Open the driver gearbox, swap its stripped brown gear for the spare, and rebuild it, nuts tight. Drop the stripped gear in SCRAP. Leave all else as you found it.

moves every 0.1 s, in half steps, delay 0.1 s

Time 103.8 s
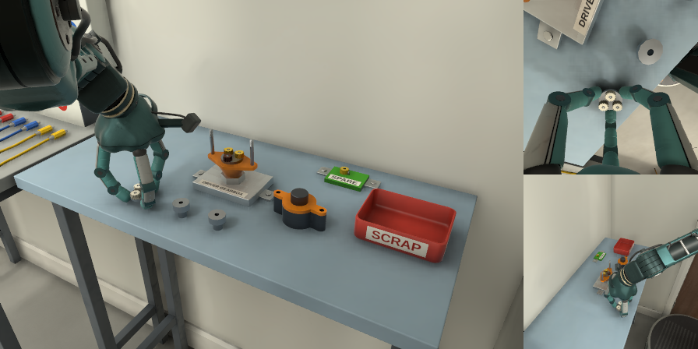C531 R454592396500600500450500414032t500475652i521512652m479512652e460510321

Rt500498500i502501500m498501500
Rt500495500i505503500m495503500
R500498500t500494500i506504500m494504500
R500484500t500494500i506504500m493504500
R500464500t500498500i503502500m497502500
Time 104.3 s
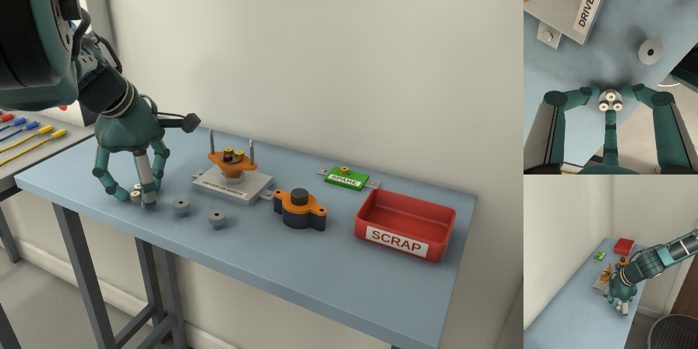C531 R454592396500600500449500414042t500470652i525514652m475514652e460510321

R500440500t500501500i500500501
R500426500m501499500
R500430500i499499500
R502448498
R500470500
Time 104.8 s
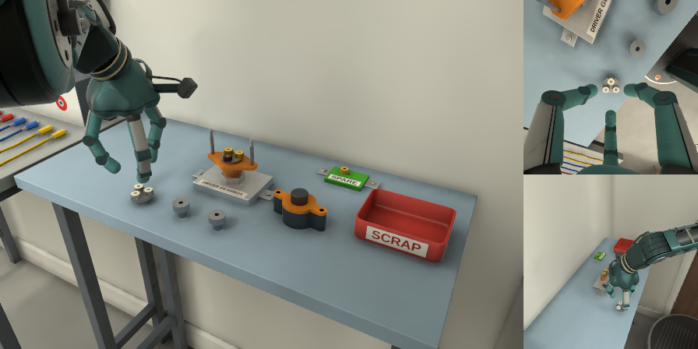C531 R454577396500600501449500414047t500469652i527516653m472516652e461512317

hold
hold
hold
hold
Rt500492503i507504503m494504503
Rt500475505i522512505m479512505
